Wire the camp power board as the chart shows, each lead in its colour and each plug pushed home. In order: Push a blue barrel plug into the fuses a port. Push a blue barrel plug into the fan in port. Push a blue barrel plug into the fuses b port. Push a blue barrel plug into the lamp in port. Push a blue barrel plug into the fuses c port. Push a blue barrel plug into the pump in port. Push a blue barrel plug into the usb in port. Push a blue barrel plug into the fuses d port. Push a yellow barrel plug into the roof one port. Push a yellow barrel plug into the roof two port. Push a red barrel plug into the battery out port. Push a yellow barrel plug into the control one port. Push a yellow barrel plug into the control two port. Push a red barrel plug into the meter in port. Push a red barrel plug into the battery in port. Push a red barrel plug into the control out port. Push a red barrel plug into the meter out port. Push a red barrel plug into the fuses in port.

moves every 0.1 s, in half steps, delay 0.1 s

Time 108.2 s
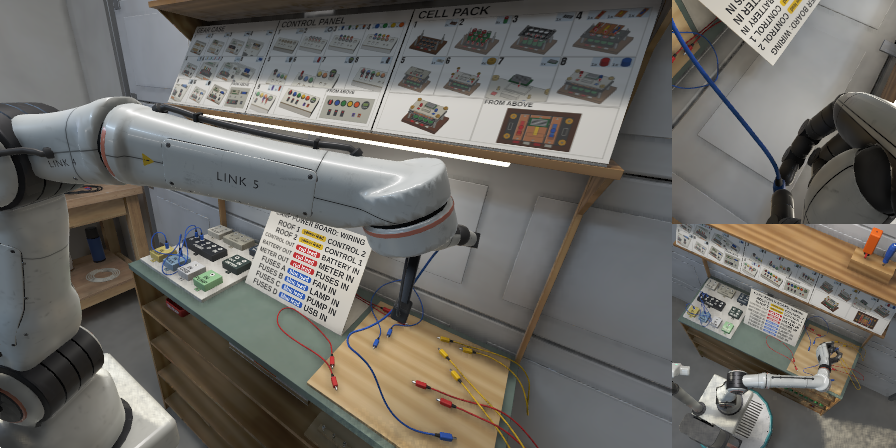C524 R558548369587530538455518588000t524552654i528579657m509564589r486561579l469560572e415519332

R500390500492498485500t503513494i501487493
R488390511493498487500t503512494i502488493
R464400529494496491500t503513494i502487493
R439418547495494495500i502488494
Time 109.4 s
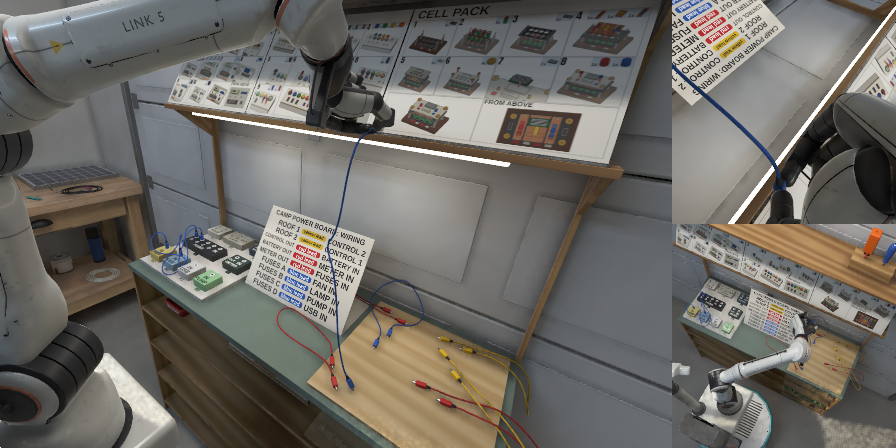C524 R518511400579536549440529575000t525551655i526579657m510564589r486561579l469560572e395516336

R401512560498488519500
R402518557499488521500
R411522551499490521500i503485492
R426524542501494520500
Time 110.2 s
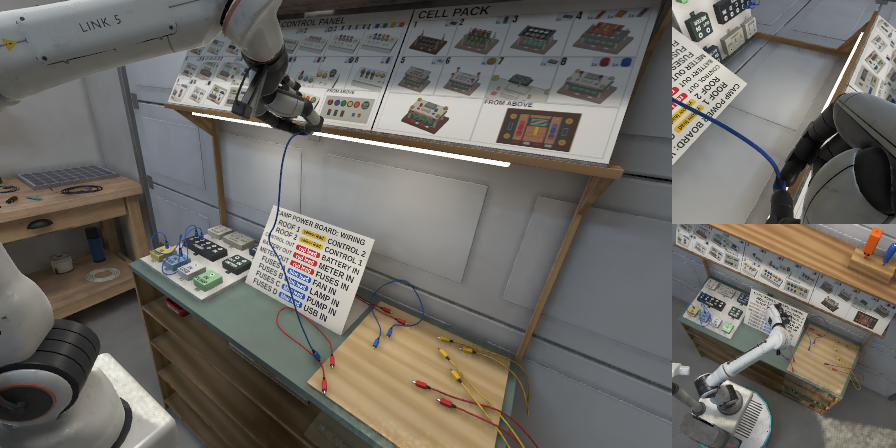C524 R487517417566551555430517569000t525551655i526579657m510564589r486561579l469560572e381517332

R500500500500498502500t501507497i501493497m500500499
hold
R489506507499500504500
R456522523501498514500m500500501
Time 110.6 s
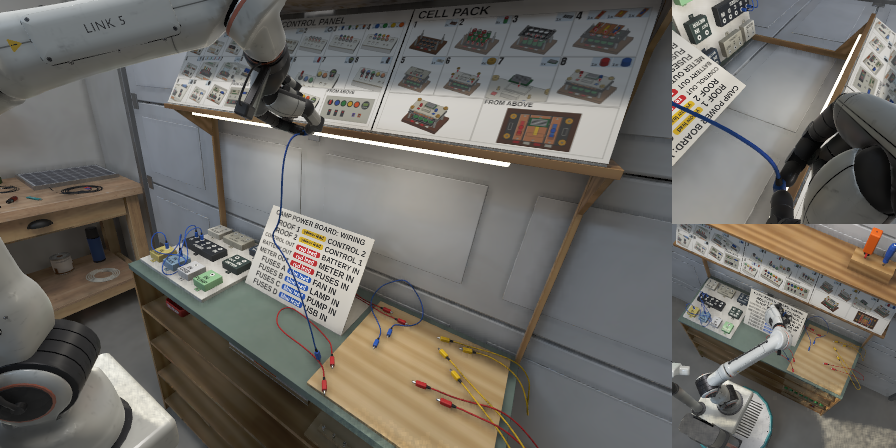C524 R487518417565552555429516568000t525551655i526579657m510564588r486561579l469560572e381517332

R427534539501498522500
R414544547500498527500t502508496i502493496
R414550547501498531500t502510495i502491495
R414556547500500535500t502512495i502489494
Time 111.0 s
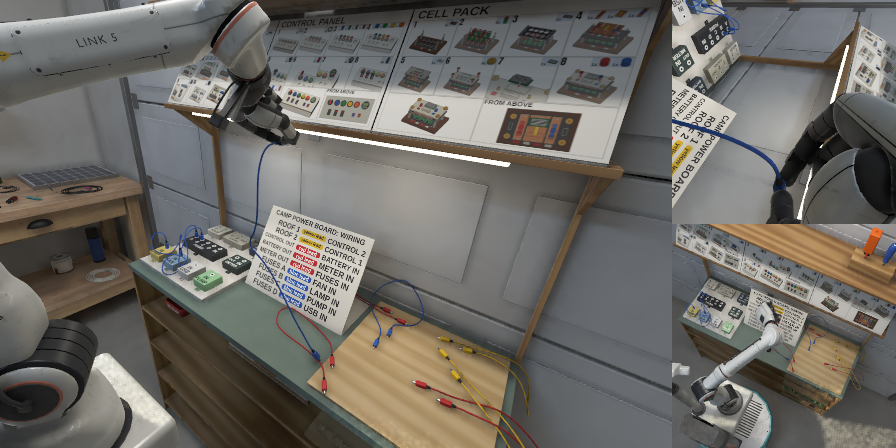C524 R471527426555562556427504568000t525551655i526579657m510564589r486561579l469560572e377518329

R418558546500500537500t502513494i502488493
R421560547498498537500t502515493i502487492
R421562547496498538500t503516492i503485492
R421562547494500536500
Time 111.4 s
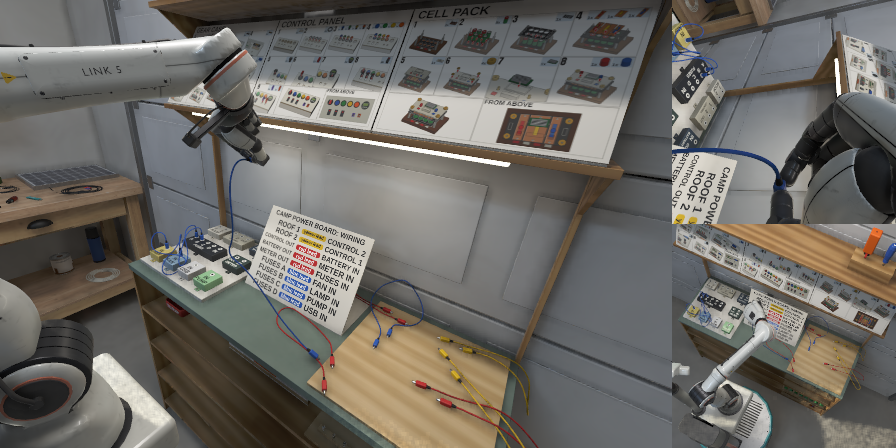C524 R452540436537576554428486568000t524551654i526579657m510564589r486561579l469560572e374519324

R421564547494500536500
R423562549492500537500
R425564550490500537500
R428564552488500536500
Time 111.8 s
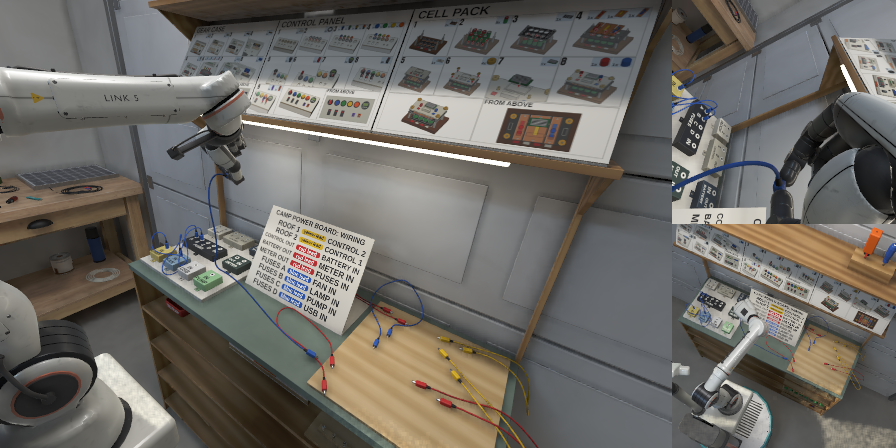C524 R433555446516587547435473571000t525551654i527579657m510564589r486561579l469560572e377518321

R428566554485500534500
R427564556485500534500
R427566558483502533500
R430566559482504531500
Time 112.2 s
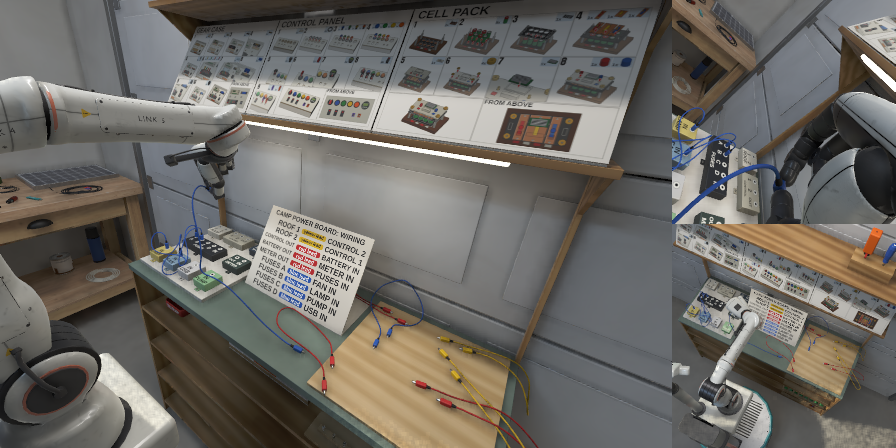C524 R416570458493593535443467575000t525551654i527579657m510564589r486561579l469560572e385517326

R428566560482504529500
R428568560480506527500
R430566561479506525500
R433566567481508523500
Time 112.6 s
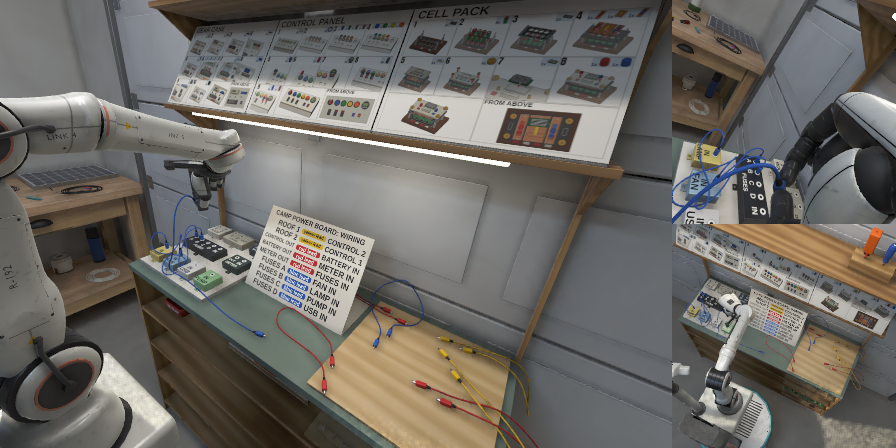C524 R399585470475595519452471583000t525551654i527579657m510564589r486561579l469560572e393516338

R441564571482510521500
R446564576482512521500
R453562583484514518500
R465558588487516515500
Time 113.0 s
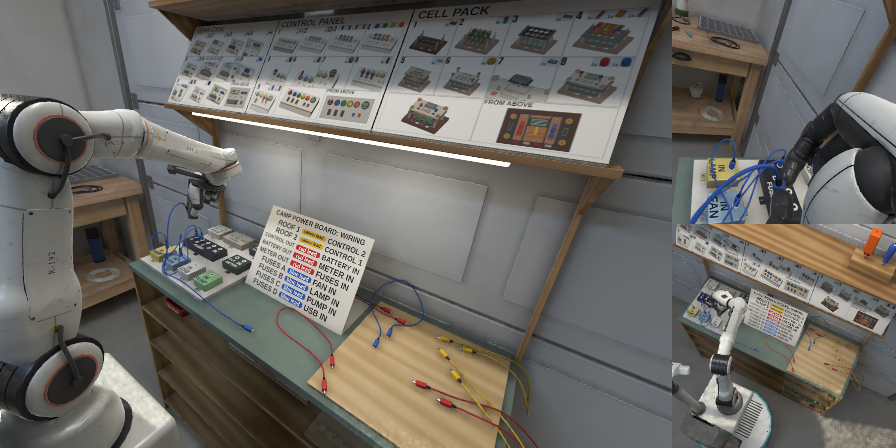C524 R385599486462592505462479590000t525551654i527579657m510564589r486561579l469560572e399519357

R478554593489520515500
R497548601493524514500
R512542604495526513500
R522542602495528513500
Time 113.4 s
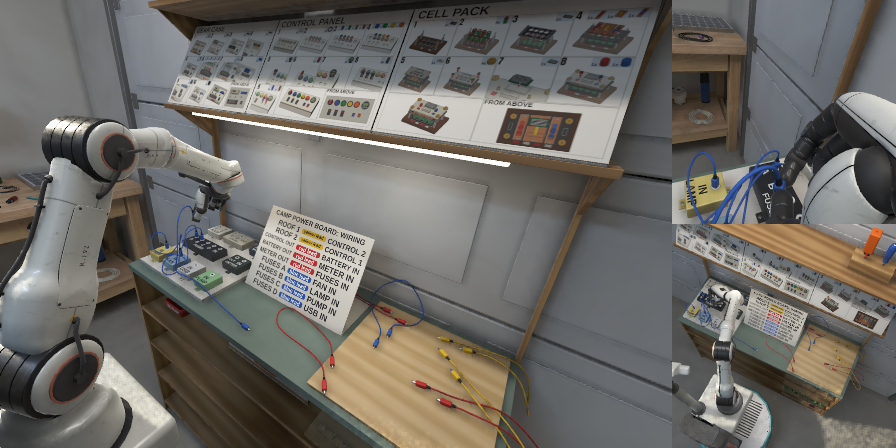C524 R380611507452588502477485596000t525551654i527579657m510564589r486561579l469560572e402527377

R524552595495530513500
R524566585495530513500
R520580569493526512500
R515588548492518508500
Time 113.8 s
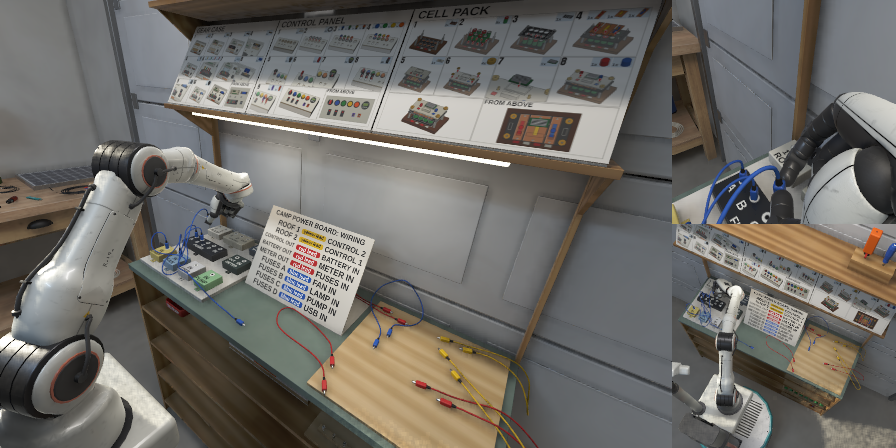C524 R384623527444583505497492600000t525551654i527579657m510564589r486561579l469560572e405539394

R508586527493510506500
R505572511497506503500
R505550503498504500500
R504524499
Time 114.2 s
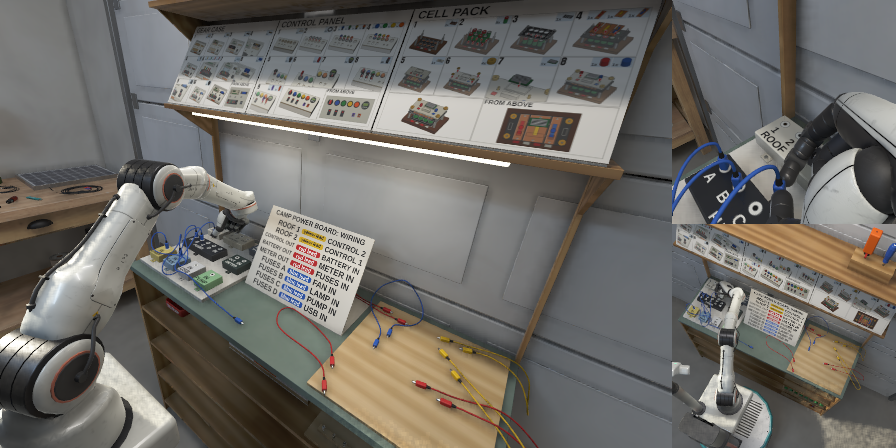C524 R385641533441581503503498600000t525551654i527579657m510564589r486561579l469560572e407550404

R501504498500502500500t503515493i502486492
Rt502511495i501490495m500500499
Rt502507497i501494497
hold
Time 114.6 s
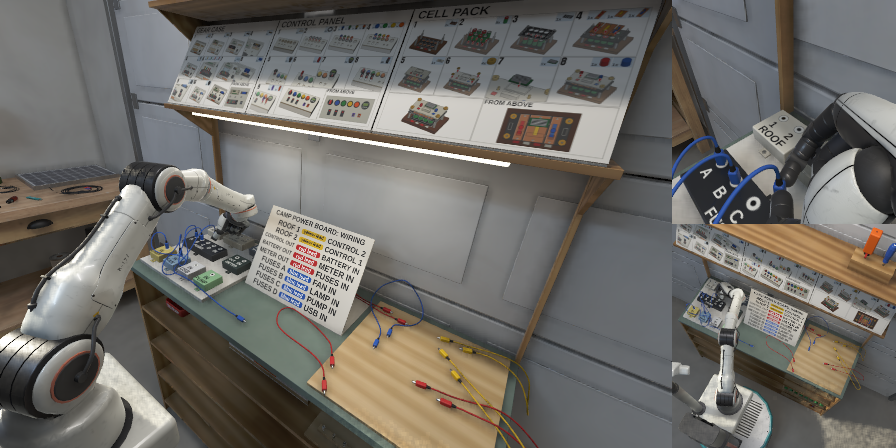C524 R385643533441581504504499600000t525551655i526579657m510564589r486561579l469560572e407551405

hold
R503496495
hold
hold
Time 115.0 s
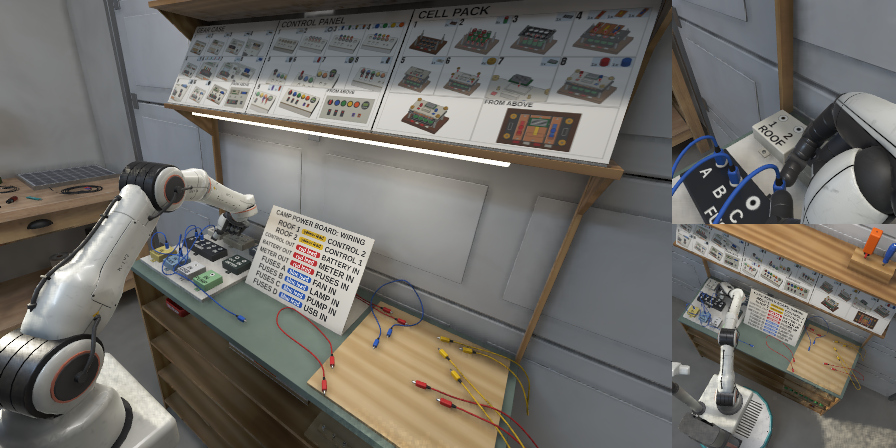C524 R386643533441581504504499600000t525551655i526579657m510564588r486561579l469560572e407551405

R501498498
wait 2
R481500496
R454504498502498501500
R451512499t502508496i501492496m500500501
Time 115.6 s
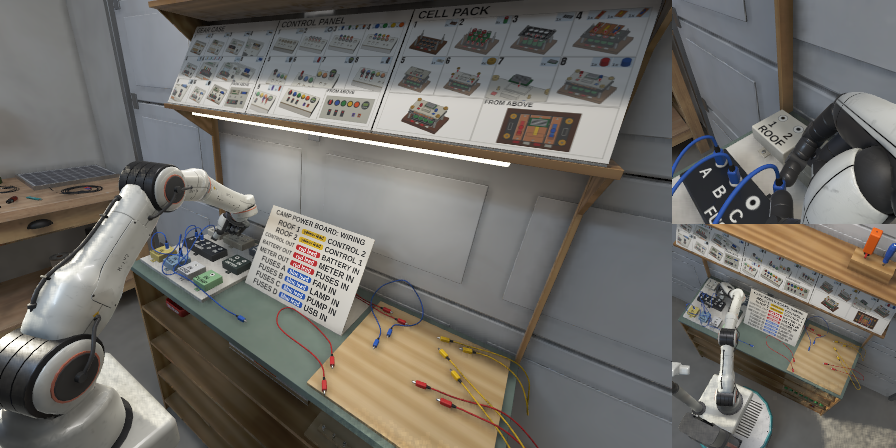C524 R384643532441581504504499600000t525551655i526579657m510564588r486561579l469560572e406550405

R469522497500502502500i501493496
R487522497
R498516499t502508497
R501512498
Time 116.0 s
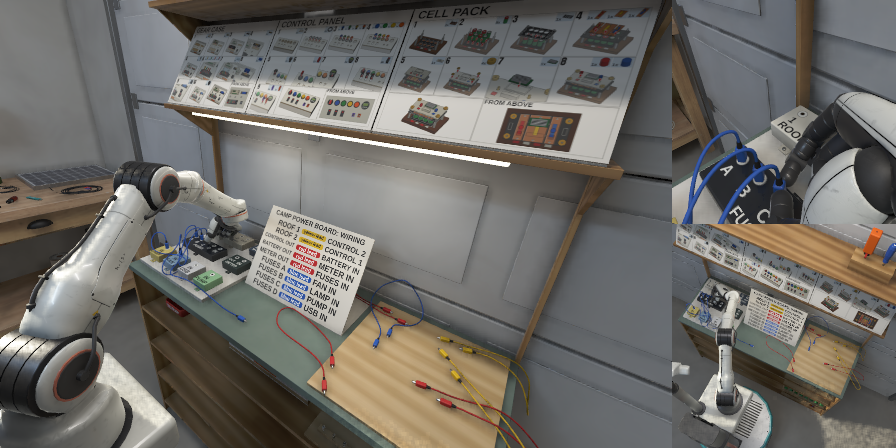C524 R377647533440580504504498600000t525551654i526579657m510564589r486561579l469560572e404551406

R500514498t501509496i501492496
R498512499t501511496i502491496
Rt501513495i502489495
Rt501515494i502488495
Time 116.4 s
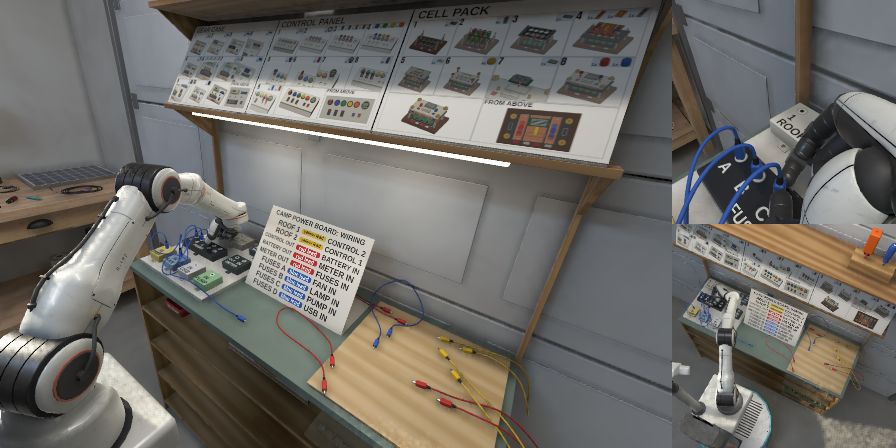C524 R377649533440580505505498600000t526550654i526578656m510564589r486561579l469560572e404552407

Rt502517493i503487494
Rt502518492i503486493
R497514497
R498522499i501486492
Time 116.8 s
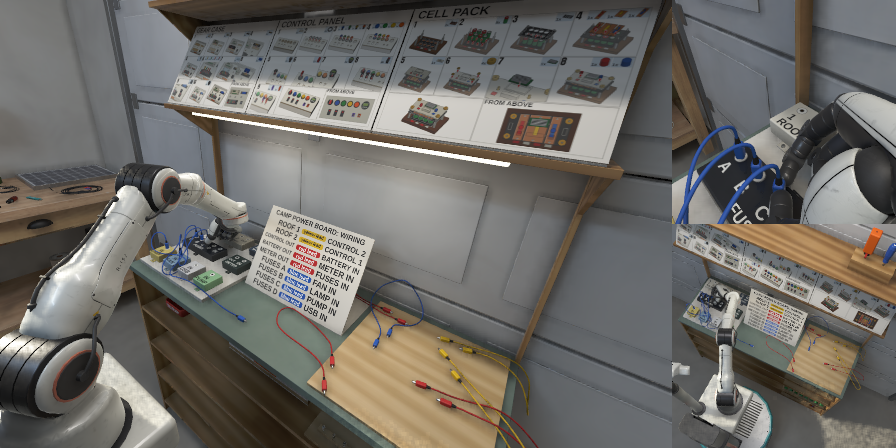C524 R377649533440580505505498600000t526551654i528578656m510564589r486561579l469560572e404552407

R498526499
R497526497
Rt500517493i499486493
hold
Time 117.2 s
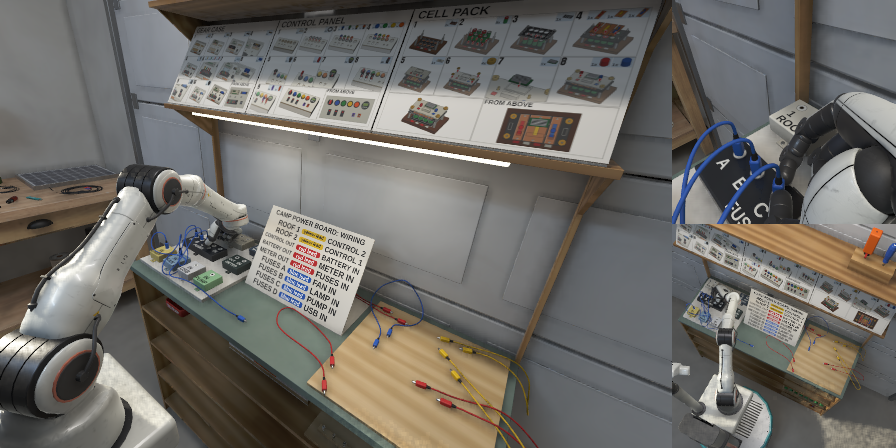C524 R377650533440580505505497600000t526551654i530578655m510564589r486561579l469560572e404553407

R497514497
R497506497
R497504497
hold
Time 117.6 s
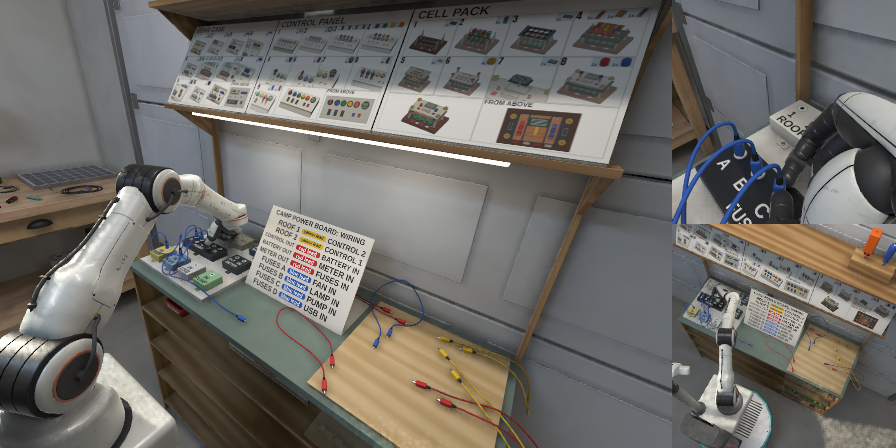C524 R377650533440580505505498600000t525550654i526578656m510564589r486561579l469560572e404553407

hold
R499502496t501511495i502490494
R499500496t500503499i500497499
R500498498t500499500i500501500
R501498498t500498500i500502500
Rt501498500i500502500
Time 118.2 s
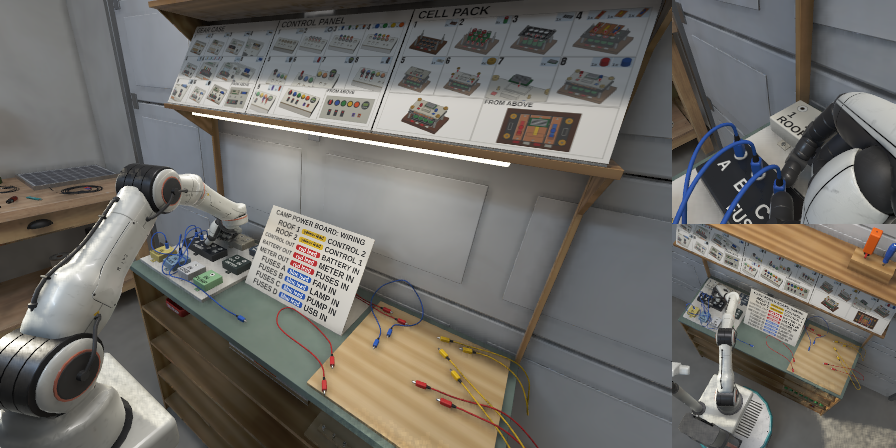C524 R377650533440580504505498600001t524549654i526579657m510564589r486561579l469560572e404553407

R507494496t500498500i499502500
R525476494502504501500t500493501i499508500m500499504r500499502l500499502
R541450492506506501500t500495500m500499508r500495505l501497507
R541420491515504501500t500498500m499499508r500497509l501498505
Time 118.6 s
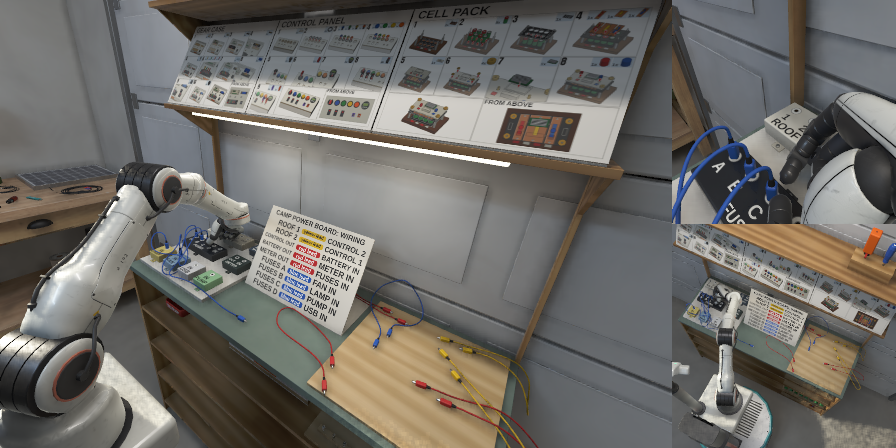C524 R381647533440580507507497600009t525544655i525585657m510563592r486560580l469559573e405551406

R530400489523502503500t500502500m499500509r500499505l501498508
R523406482528502504500m500499508r500500503
R512424473528502504500m500500503r500500503l501499506
R507442459526504504500m500500503l500500503
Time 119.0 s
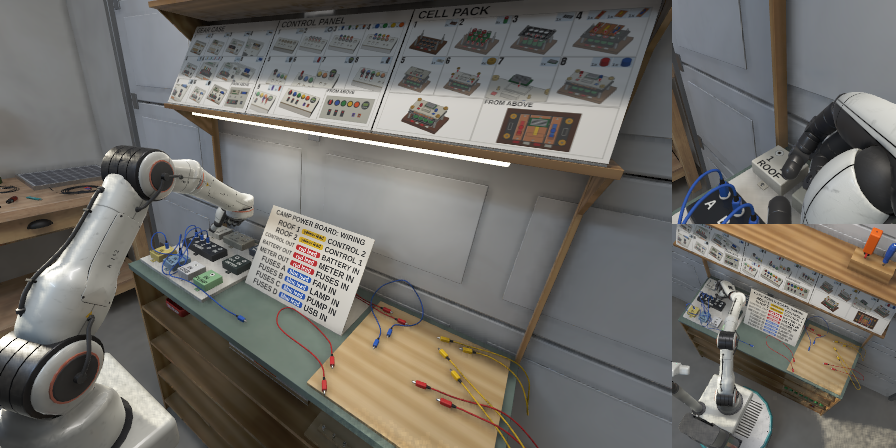C524 R387627531439576522509479597009t525545655i525589657m509562603r486557588l469556582e406541397

R506456447523506503500m500500502r500500503l501500502
R504470437521508501500r500500503
R500478430518510500500r500500503
R499488426516512496500m500500501
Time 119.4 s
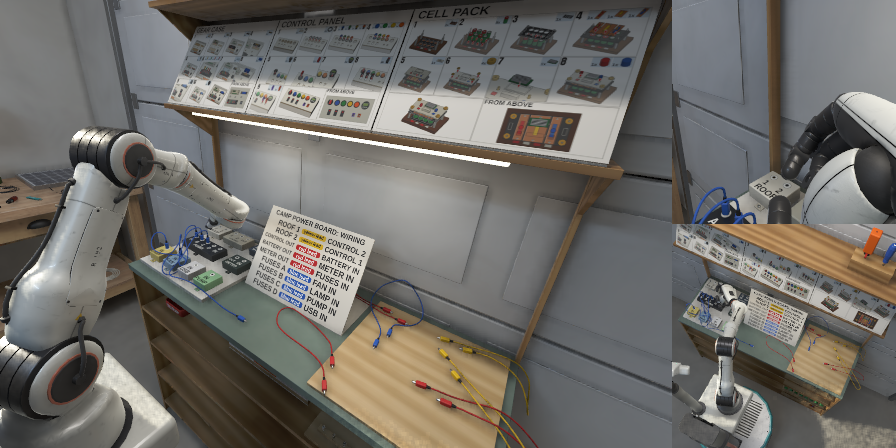C524 R389618520441570539516462591009t525545655i525589657m509562605r486557592l470556584e405531384

R499496426515514494500
R497500425514514491500r500500501
R495502425513514487500
R493502426510516483500
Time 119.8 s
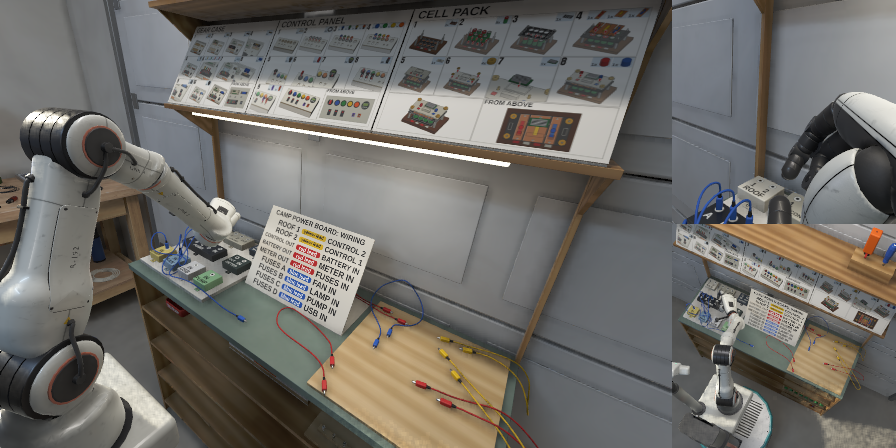C524 R390617505451568555524450583009t525545655i525589657m509562605r486557593l470556585e401523370

R495502425508516482500
R497502427508516480500
R502506430507518476500
R507508443504518474500
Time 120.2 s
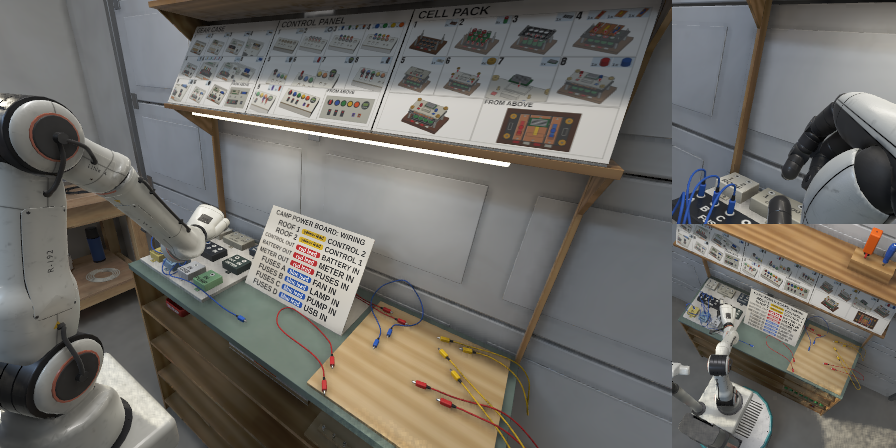C524 R391617490470569566527440575009t525545655i525589657m509562605r486557594l470556585e396518356

R515510460502518473500
R524512478498520472500
R529512493496522472500
R536514496494522473500
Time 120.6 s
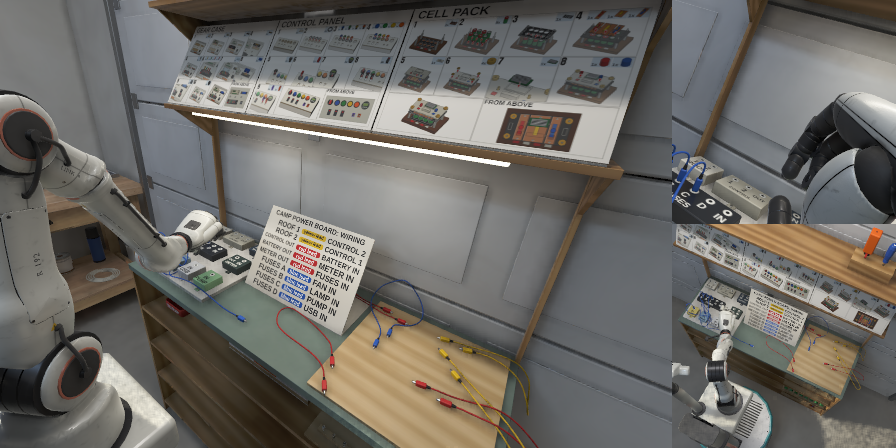C524 R397619482495572569525434570009t525545655i525589657m509562605r486557594l470556585e393517348

R541514491491524471500
R545516481489524470500
R547516473485526471500
R548518466482526473500
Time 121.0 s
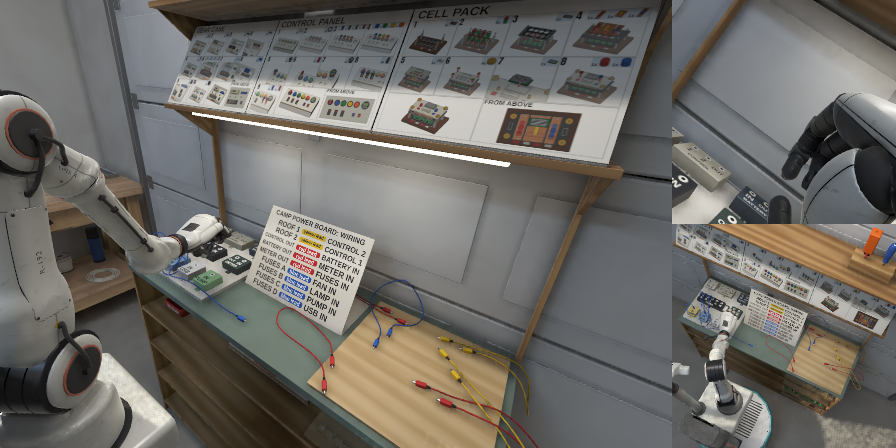C524 R408623479523574563524433571009t525545655i525589657m509562605r486557594l470556585e392517349

R548518460478526474500
R546518452474526477500
R545518445471526480500
R541516437469526482500
